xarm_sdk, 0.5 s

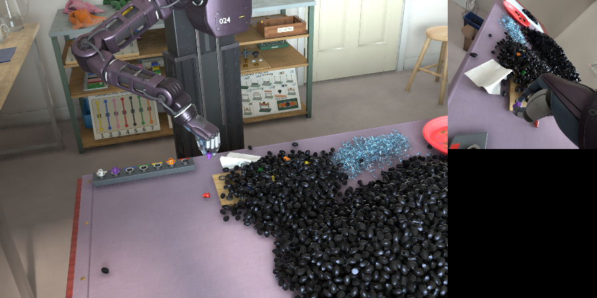R 371 -256 75, -2 -1 -100, 76 65 -2, 4, tips 13 28 104, 13 52 105, 5 37 60, -8 34 54, -18 33 49. Base. Camera 1402 -781 733, -76 42 -49, 52 85 -7
arm.set_servo_cartesian([371.1, -256.0, 75.2, -178.6, -0.5, 130.4])
arm.set_gripper_position(43)
arm.move_thumb(12.8, 27.9, 104.2)
arm.move_index(13.2, 52.2, 105.0)
arm.move_middle(5.4, 36.9, 60.1)
arm.move_ring(-7.9, 33.8, 53.6)
arm.move_little(-18.3, 32.7, 48.6)
base.move(0.0, 0.0, 0.0)

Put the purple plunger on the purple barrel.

arm.set_servo_cartesian([325.2, -330.5, 75.7, -179.0, 0.5, 114.3])
arm.set_gripper_position(34)
arm.move_thumb(12.8, 28.7, 103.9)
arm.move_index(13.2, 51.9, 104.9)
arm.move_middle(5.4, 36.9, 59.9)
arm.move_ring(-8.0, 33.8, 54.2)
arm.move_little(-18.1, 32.7, 49.3)
base.move(0.2, 0.0, 0.0)
